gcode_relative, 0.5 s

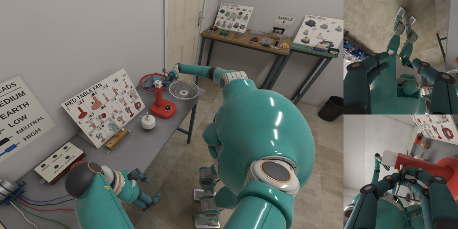R 395 -489 173, 38 93 1, 31 -12 -94, 2, tips 0 -9 144, 12 16 145, -12 4 145. L 384 220 257, -50 -24 -83, 51 -86 -6, 46, tips 0 32 145, 12 -31 147, -12 -31 147. Base. Camera 318 407 796, 2 -70 -71, -100 -5 2

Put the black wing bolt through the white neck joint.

T1 G91 G1 X1.6 Y2.9 Z0.4 A0.0 B0.0 C0.0 S0.0
T2 G91 G1 X0.0 Y0.0 Z0.0 A0.0 B0.0 C0.0 S46.5
